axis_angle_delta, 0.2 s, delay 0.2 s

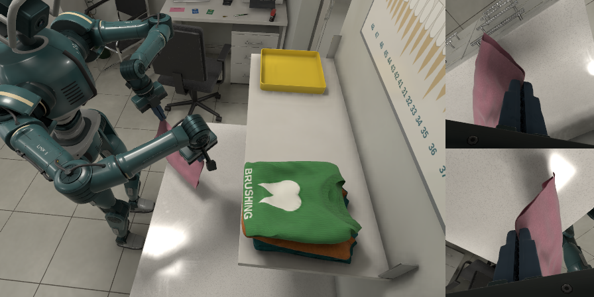R 551 -193 1104, -4 27 -96, -70 -70 -17, 2. L 385 -18 1107, 27 -1 -96, 70 69 19, 2. Base. Camera 663 -710 1813, -5 62 -78, 100 7 0

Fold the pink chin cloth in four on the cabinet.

right position: 0.9 1.0 -0.3; rotation: -0.72 -0.69 0.09 0.4; gripper: 0.0
left position: 1.0 1.0 -0.5; rotation: -0.89 0.41 0.22 0.4; gripper: 0.0
base: 0.0 0.0 0.0
